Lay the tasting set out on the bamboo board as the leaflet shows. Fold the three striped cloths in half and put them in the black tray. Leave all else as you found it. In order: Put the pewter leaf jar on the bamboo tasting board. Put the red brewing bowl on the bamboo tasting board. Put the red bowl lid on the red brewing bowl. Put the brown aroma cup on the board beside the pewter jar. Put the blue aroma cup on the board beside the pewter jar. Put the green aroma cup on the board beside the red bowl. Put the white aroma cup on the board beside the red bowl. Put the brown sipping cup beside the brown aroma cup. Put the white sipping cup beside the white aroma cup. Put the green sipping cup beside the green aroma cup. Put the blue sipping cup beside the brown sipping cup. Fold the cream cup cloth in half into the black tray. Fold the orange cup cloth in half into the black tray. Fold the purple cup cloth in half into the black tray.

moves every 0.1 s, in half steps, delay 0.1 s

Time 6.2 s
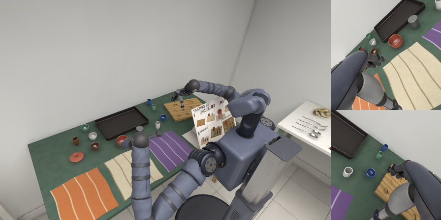C537 R532683510500600500445500583096t515488623i521606624m504606625r487607622l472604602e617660520 L472689405500600500555500417096t515512623i521394624m504394625r487393622l472396602e495693325

hold
R500496500 L500496500
R500484500e500484500 L500484500e500484500
R500470500e500470500 L500470500e502470499
R502458499e500458500 L502458499e500458500
R502450499e499454498 L502448499e495454503
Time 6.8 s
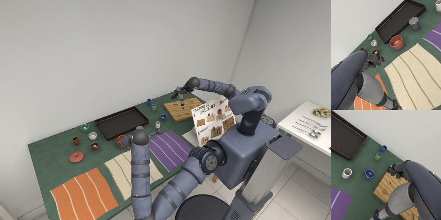C537 R532678510500600500445500583096t515488623i521606624m504606625r487607622l472604602e617656520 L472684405500600500555500417096t515512623i521394624m504394625r487393622l472396602e495689325

R500448500e499454498 L500450500e495454503
R500456500e500458500 L500458500e498458501
R500462500e500462500 L500462500e500460500
R500462500e500462500 L501462502e500462500
R500460500e500460500 L501460502e500460500
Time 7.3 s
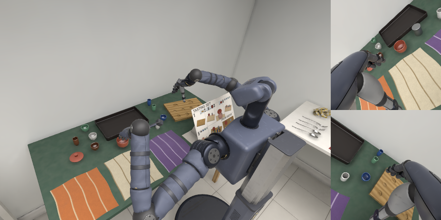C537 R532665510500600500445500583096t515488623i521606624m504606625r487607622l472604602e617644520 L472671405500600500555500417096t515512623i521394624m504394625r487393622l472396602e494677326

R500460500e500460500 L500460500e500460500
R502464499e501462502 L500462500e502462499
R502462499e501460502 L502462499e502460499
R501466502e501464502 L502466499e503464498
R501478502e501474502 L500478500e507474496
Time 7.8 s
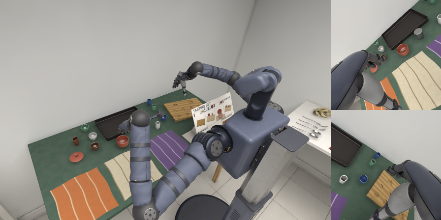C537 R532654510500600500445500583096t515488623i521606624m504606625r487607622l472604602e617633520 L472660405500600500555500417096t515512623i521394624m504394625r487393622l472396602e494666326

R500492500
hold
hold
hold
hold
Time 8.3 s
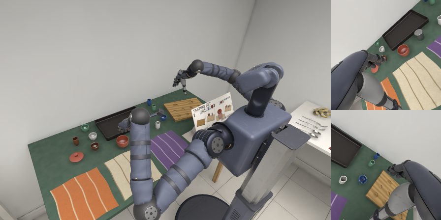C537 R532653510500600500445500583096t515488623i521606624m504606625r487607622l472604602e617630520 L472659405500600500555500417096t515512623i521394624m504394625r487393622l472396602e495663325

R536488507e541478511
R569478517499500503500e575472519
R584472521
R585474520498500501500
R580474519498500501500
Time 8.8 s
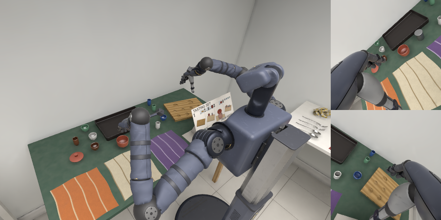C537 R546648514498600500445499583096t515488623i521606624m504606625r487607622l472604602e629626523 L472659405500600500555500417096t515512623i521394624m504394625r487393622l472396602e495663325

R577474518498500501500
R579474517498500501500
R580474519498500501500
R581474520498500501500
R580476519498500501500
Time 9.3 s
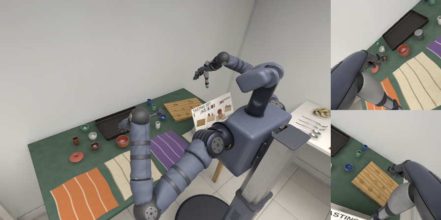C537 R568641519496600499445499583096t515488623i521606624m504606625r487607622l472604602e651626524 L472659405500600500555500417096t515512623i521394624m504394625r487393622l472396602e495663325

R579476517498500501500
R579474517498498501500
R579472507496498501500
R580472497496496501500
R580472494498496501500
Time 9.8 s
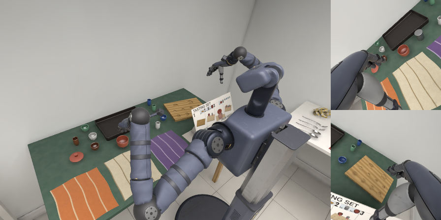C537 R590634522495600496444500583096t515488623i521606624m504606625r487607622l472604602e672627520 L472659405500600500555500417096t515512623i521394624m504394625r487393622l472396602e495663325

R581472492498496501500
R581472492496496501500
R579472493496494501500
R579472493497494502500
R578472491497496502500
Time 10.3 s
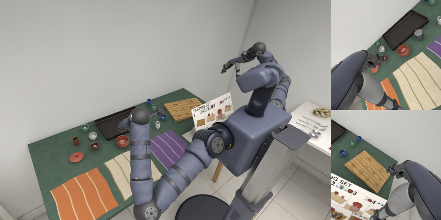C537 R612626520493600494440501580096t515488623i521606624m504606625r487607622l472604602e691629511 L472659405500600500555500417096t515512623i521394624m504394625r487393622l472396602e495663325

R572474478496494501500
R564476467497490499500
R560476460498488501500
R560478460497488499500
R560478460497488499500
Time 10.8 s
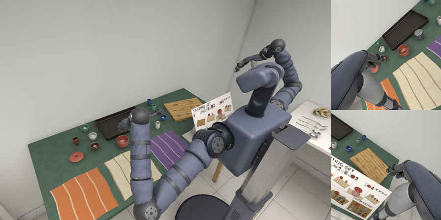C537 R631620512492599491434502575096t515488623i521606624m504606625r487607622l472604602e704631501 L472659405500600500555500417096t515512623i521394624m504394625r487393622l472396602e495663325

R561478462497488499500
R561478462496488501500
R557478462496490501500
R535486477498494501500
hold
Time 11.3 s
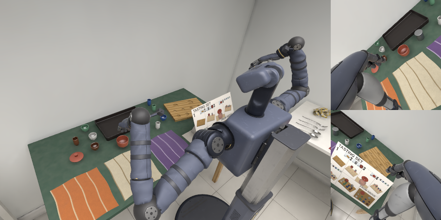C537 R647614501492599488426503567096t515488623i521606624m504606625r487607622l472604602e711633493 L472659405500600500555500417096t515512623i521394624m504394625r487393622l472396602e495663325

hold
R497500502499500498500
hold
hold
R502500499 B501500499
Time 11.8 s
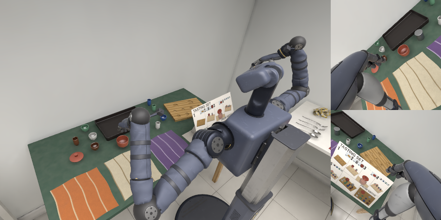C537 R647614501493599487426503567096t515488623i521606624m504606625r487607622l472604602e711633493 L472659405500600500555500417096t515512623i521394624m504394625r487393622l472396602e495663325

B508500491
B521500475
R497502507 B535499458
L496502515 B545498445
B552497437
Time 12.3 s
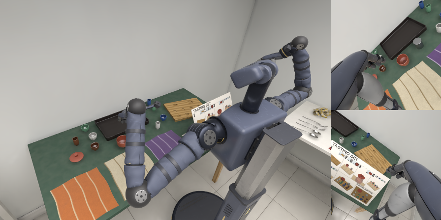C537 R651613505492599489432503574096t515488623i521606624m504606625r487607622l472604602e713633492 L468659426500600501547500412096t515512623i521394624m504394625r487393622l472396602e486663340

R503502505 L502500506 B555497435
B553497439
B545498446
B535498459
R500498493 L502498492 B522499475
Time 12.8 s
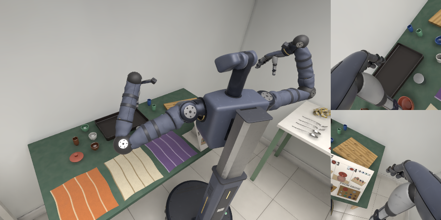C537 R662614519489599490451503587096t515488623i521606624m504606625r487607622l472604602e719633490 L465659483500600499526499403096t515512623i521394624m504394625r487393622l472396602e463662395

hold
R499496491 L499498488
hold
hold
hold
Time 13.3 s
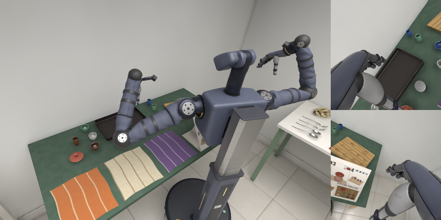C537 R663613519489599491453503588096t515488623i521606624m504606625r487607622l472604602e720633490 L466659488500600500524500403096t515512623i521394624m504394625r487393622l472396602e460663406

hold
hold
hold
hold
hold
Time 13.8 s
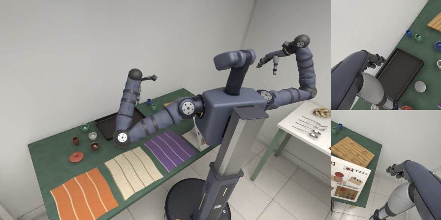C537 R663613520489599491453503588096t515488623i521606624m504606625r487607622l472604602e720633490 L466659489500600500524500403096t515512623i521394624m504394625r487393622l472396602e460663406

hold
Lr500504501
Li501500500m501500500r500524499l501512505
Li502500500m502500500r501558481l504543504
Li502500500r502558455l507562480
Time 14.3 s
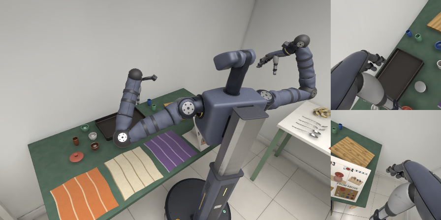C537 R663614520489599491453503588096t515488623i521606624m504606625r487607622l472604602e720633490 L466659489500600500523500403096t515512623i522395624m505394625r487412622l473404606e460663406

Lr502535452l505548456
Lr501509470l502520458
Lr501501490l501501479
Ll501499495
L501512502500498500500t500495501i500508501m500506500r500499495l501499497
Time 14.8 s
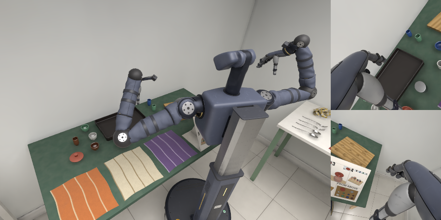C537 R663614520489599491453503588096t515488623i521606624m504606625r487607622l472604602e720633490 L466659489500600500524500403096t515512623i523394624m506394625r490460571l479462563e460663406

L502548506500488500500t500488501m500512500
L503580508500480500500t500492501i501507500m500511500r500500497
L506594508500478500500t500494500i501505500m500505500l500500499
L506594508500478500500t500494501m500502500r500500499
L504594509501478502500t500499500i500502500e528518469
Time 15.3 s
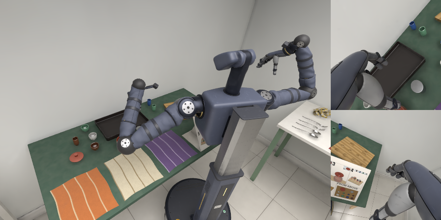C537 R663613520489599491453503588096t515488623i521606624m504606625r487607622l472604602e720633490 L467677491501600499537499407081t515501624i524405625m506405625r490460566l479461560e465669401

L504594509501478502500t500499500e524512472
L504594509500476500500t500501500e518510481
L504592509500476500500e513510487
L504592509501478502500
L504582509501482502500
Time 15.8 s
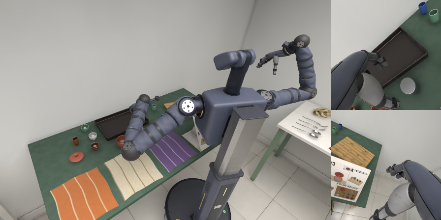C537 R663613520489599491453503588096t515488623i521606624m504606625r487607622l472604602e720633490 L468703493500600499557499418078t515500625i524407625m506406625r490460566l479461560e471672395

L503546505500490500500
L501512502500496500500
hold
hold
hold
L500534500
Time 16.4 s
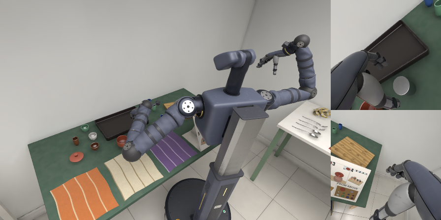C537 R664614520489599491453503588096t515488623i521606624m504606625r487607622l472604602e720633490 L468711494500600500562500422078t515500625i524407625m506406625r490460566l479461560e472674396

L500568500
L502578499502500499500
L502576499e519518492
L502562499
L500542500
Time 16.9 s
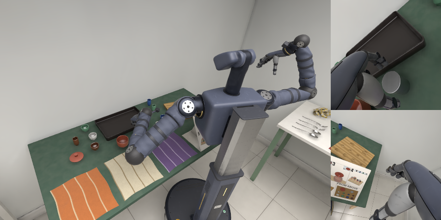C537 R663613520489599491453503588096t515488623i521606624m504606625r487607622l472604602e720633490 L469727494500600500562500422078t515500625i524407625m506406625r490460566l479461560e476678394

L500522500
hold
hold
hold
Lt500497500i500506500m500505500
hold
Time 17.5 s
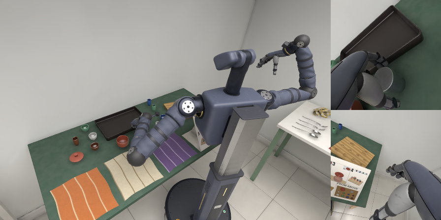C537 R663614520489599491453503588096t515488623i521606624m504606625r487607622l472604602e720633490 L469733494500600500562500422078t515500625i524407625m506406625r490460566l479461560e477680394

Li500506500m500505500
Lt500497499i500506500m500505500
Li500506500m500505500
Lt500496500i500506500m501505500
Lt500494500i500505500m501505500
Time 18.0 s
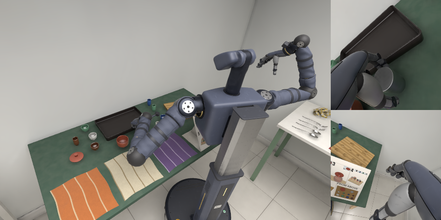C537 R663614520489599491453503588096t515488623i521606624m504606625r487607622l472604602e720633490 L469733494500600500562500422063t515495624i524418625m506415625r490460566l479461560e477680394

Lt500494500i500505500m500505500
Lt500495500i500505500m500505500
Lt500495500i500505500m500505500
Lt500495500i500505500m500505500
Lt500495500i500499500m500505500
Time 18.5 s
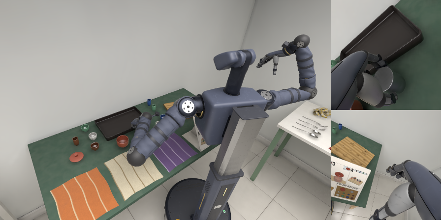C537 R663614520489599491453503588096t515488623i521606624m504606625r487607622l472604602e720633490 L469733494500600500562500422048t515487624i524424625m506423625r490460566l479461560e477680394

Lt499500500m500505500
Lt500499500i499502500m500501500
Lt500492500i499506500m500503499r500500499l500500499
Lt501485498i499508499m500506498r500500497l500500497
Lt501482497i499509498m500508497l501500497
Lr500500497
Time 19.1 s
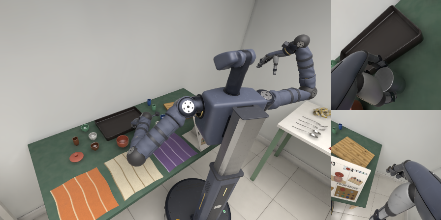C537 R663614520489599491453503588096t515488623i521606624m504606625r487607622l472604602e720633490 L469733494500600500562500422043t515484624i524426626m507426625r490460564l479461558e477680394

Lt501482496i499511498m499510497r500500497l501499498
Lt501482497l501499498
Lm500509498r500500497l500500498
Li499510498l500500498
Lr500499497l500500498
L500492500
L500478500r500499498l500499498
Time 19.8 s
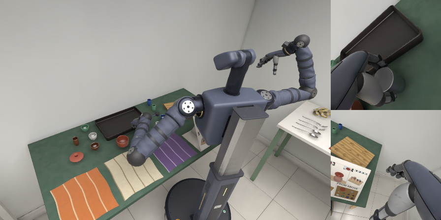C537 R663614520489599491453503588096t515488623i521606624m504606625r487607622l472604602e720633490 L469733494500600500562500422042t515484624i524426625m506427625r490460559l479460553e477680394

L499464503
L501452504
L502448506r499499499l500499499
L503448508e479482512
L507450514500502500500e473482521
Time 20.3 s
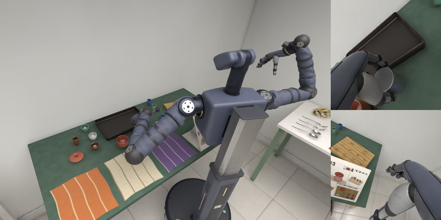C537 R663614520489599491453503588096t515488623i521606624m504606625r487607622l472604602e720633490 L469723495500600500562500422042t515484624i524426625m507427625r490459557l478459551e475678395

L515456526500508500500e466482532
L521458534500510500500
L523460538500512500500
L532468541500514500500
L548482550500516500500
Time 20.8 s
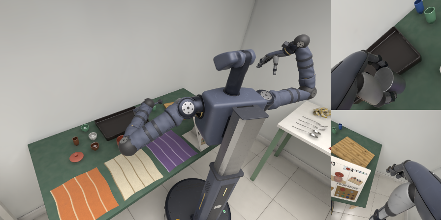C537 R663614520489599491453503588096t515488623i521606624m504606625r487607622l472604602e720633490 L473711502500600500557500418042t515484624i524426625m507427625r490458556l478458551e465672404

L556492554500516500500
L551496550500514500500e470480573
L546496547500514500500e500540565
L547496545502514499500e518574560
L557496553502516499500
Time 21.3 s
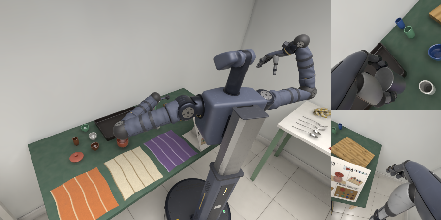C537 R663614520489599491453503588096t515488623i521606624m504606625r487607622l472604602e720633490 L486708516499600499544500410042t515484624i524426625m507427625r490458556l478458551e457669423

L568494565502520499500
L574494571502522499500
L574494571500522500500e532542599
L573494569500522500500e533528596
L572492568502522499500
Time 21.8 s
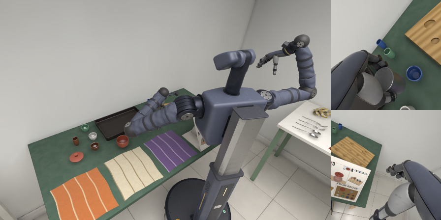C537 R663614520489599491453503588096t515488623i521606624m504606625r487607622l472604602e720633490 L504707533500600500527500404042t515484624i524426625m507427625r490458556l478458551e465686448

L572494568502520499500
L568494565500520500500
L542496542500514500500t502481497r500499500
L514498514
hold
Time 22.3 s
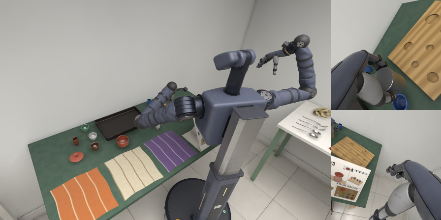C537 R664614520489599491453503588096t515488623i521606624m504606625r487607622l472604602e720633490 L522706550499600499509499400042t515484624i524426625m507427625r490458556l478458551e476691470

hold
L499498498
hold
L513502513500502500500
L538506539500506500500
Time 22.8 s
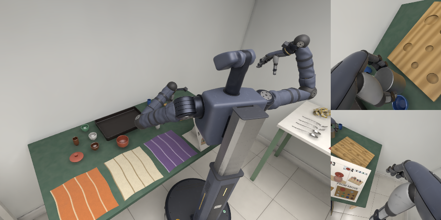C537 R663614520489599491453503588096t515488623i521606624m504606625r487607622l472604602e720633490 L522706550500600500509500400042t515484624i524426625m507427625r490457556l478458551e476691470

L558510562500510500500
L565512572500512500500
L567512571502512499500
L566512569503512501500
L564510568503512501500
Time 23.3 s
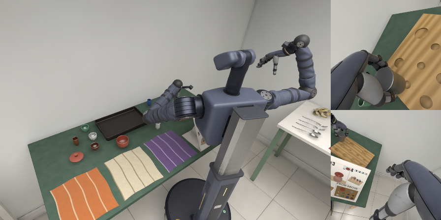C537 R664614520489599491453503588096t515488623i521606624m504606625r487607622l472604602e720633490 L536709566500600499500499400042t516484624i524426625m507427625r490457556l478458551e488692484

L564510568502512499500
L564512570502512499500
L565512572502512499500
L566512569503512501500
L564512568503512501500
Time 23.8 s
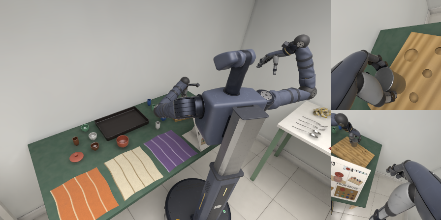C537 R664614520489599491453503588096t515488623i521606624m504606625r487607622l472604602e720633490 L554713585500600500489500401042t516484624i524426625m507427625r490457556l478458551e505688499

L558514562502510499500
L546522547502508499500
L536530536e537478523
L531530532502504499500e533474524
L524528525e525476519
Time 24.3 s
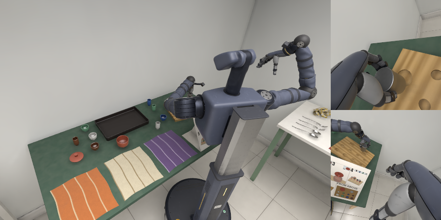C537 R664614520489599491453503588096t515488623i521606624m504606625r487607622l472604602e720633490 L569719600500600500480500402042t516484624i524426625m507427625r490457556l478458551e521681509

L513528513e511488509
L502522503e501498502
hold
hold
hold
